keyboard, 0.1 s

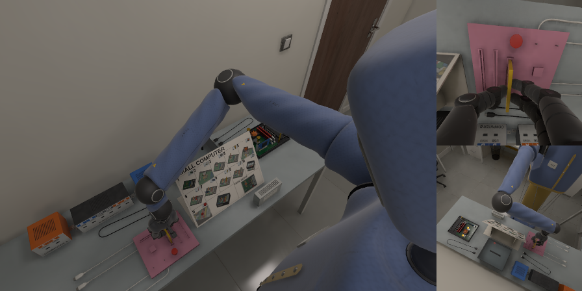R -255 977 417, -17 97 15, -80 -5 -60, 1, tips 0 -13 176, 15 11 178, -15 11 177. Base. Camera 1065, -2 74 67, 100 3 0

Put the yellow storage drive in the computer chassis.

> r20 x1
